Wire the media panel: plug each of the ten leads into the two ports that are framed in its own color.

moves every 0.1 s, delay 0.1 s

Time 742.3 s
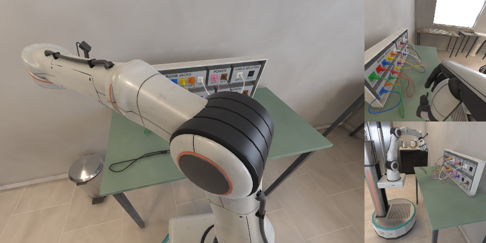C544 R456593366498588547600504497012t525542654i525590657m509561605r486557593l470556585e512536277

hold
hold
hold
hold
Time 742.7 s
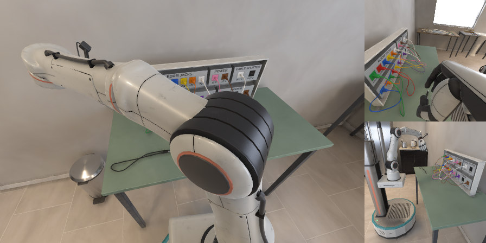C544 R456593366498588547600504497012t525542654i525590657m509561605r486557593l470556585e512536277

R504507499500504500500
R508515499500509500500
R510523499501514499500
R511528498501517499500
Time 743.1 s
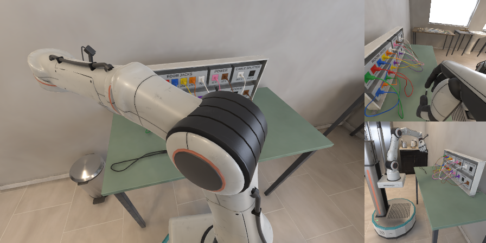C544 R459600365504588547599504485012t525542654i525590657m509561605r486557593l470556585e509538279

R513531498500518499500
R514531498500518499500
R513531498500518500500
R513531499500518500500
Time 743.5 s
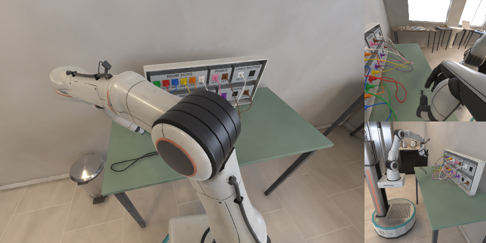C544 R464612365516587546592503462012t525542654i525590657m509561605r486557593l470556585e505540284

R514531499499518499500
R514531498499518499500
R513530499500518500500
R514531499500518500500
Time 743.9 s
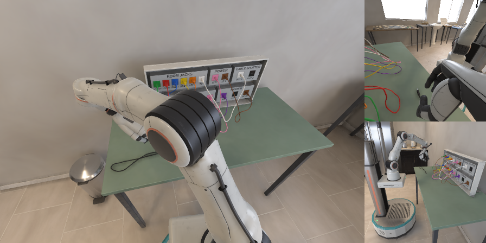C544 R471628364531587538576502435012t525542654i525590657m509561605r486557593l470556585e499546293

R514531499499518500500
R514531499499518500500
R513528500500517500500
R512526499500515500500
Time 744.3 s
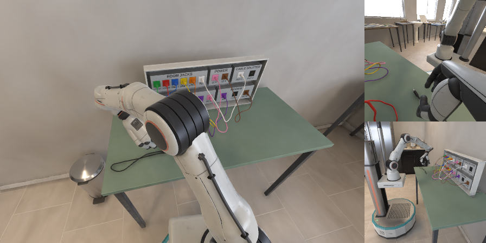C544 R477641363541587528555501417012t525542654i525590657m509561605r486557593l470556585e497552301

R510521499499513500500
R509518499499511500500
R508514499500509500500
R506511499500506501500
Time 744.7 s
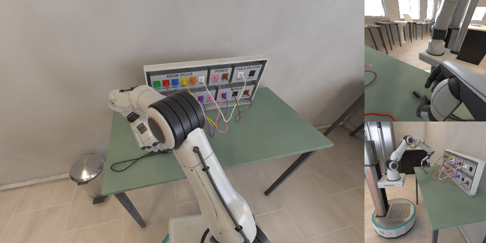C544 R481649363546586520541500409012t525542654i525590657m509561605r486557593l470556585e496555306

R503506499500503501500
hold
hold
hold
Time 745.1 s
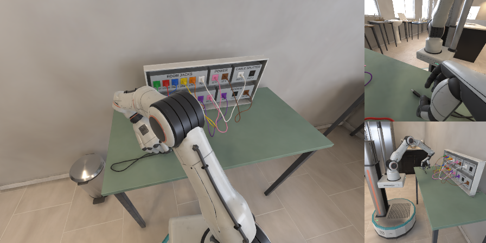C544 R482652363547587518537500407012t525542654i525590657m509561605r486557593l470556585e496556308

R509503500500501500500
R517509501500503500500
R520514501500504501500
R518516501500503501500
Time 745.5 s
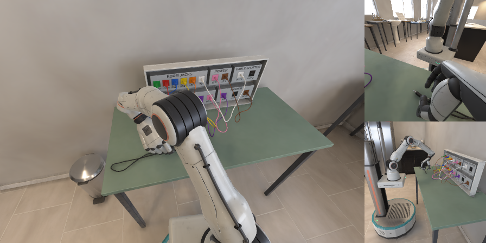C544 R487656363547587517533500406012t525542654i525590657m509561605r486557593l470556585e499556310

R511517500
R505516499
R502515499
R501513499
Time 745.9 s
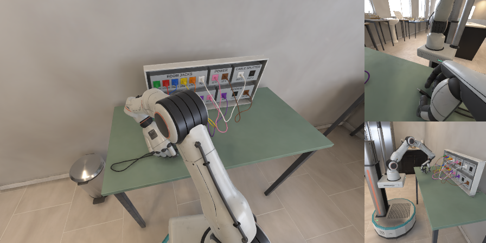C544 R490664364547587516532500405012t525542654i525590657m509561605r486557593l470556585e498558312

R500507499
hold
Rt499500501
hold
Rt499502501i499498501
Rt499505500i500496500
